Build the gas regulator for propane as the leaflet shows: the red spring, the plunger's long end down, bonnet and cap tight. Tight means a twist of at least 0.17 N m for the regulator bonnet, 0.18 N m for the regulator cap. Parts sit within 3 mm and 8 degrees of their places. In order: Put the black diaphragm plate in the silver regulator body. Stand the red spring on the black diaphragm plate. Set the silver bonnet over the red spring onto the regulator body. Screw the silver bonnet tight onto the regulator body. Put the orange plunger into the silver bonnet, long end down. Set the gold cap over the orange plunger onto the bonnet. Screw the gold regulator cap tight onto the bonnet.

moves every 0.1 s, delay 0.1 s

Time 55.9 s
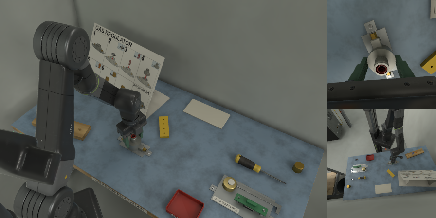C548 R474748430500600500580500560058e444608397

R500499499500554500500
R500499499500550500500
R500499499500531500500
R500499499500511500500
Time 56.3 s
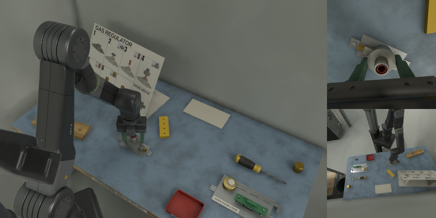C548 R474748430500600500599500489058e444608397

hold
hold
R500499500500500500513
hold
hold
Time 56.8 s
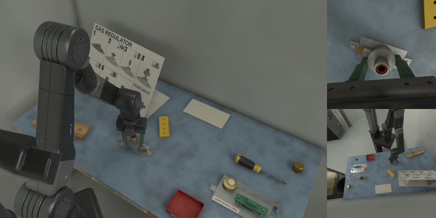C548 R474748430500600500599500484058e444608397

hold
hold
hold
R499500499500478500500
R499500499500456500500
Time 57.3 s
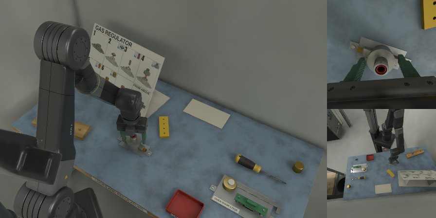C548 R475748430500600500599500484071e444608397

R499499499500449500500
R499499499500448500500
R500499499500448500500
R500500499500449500500
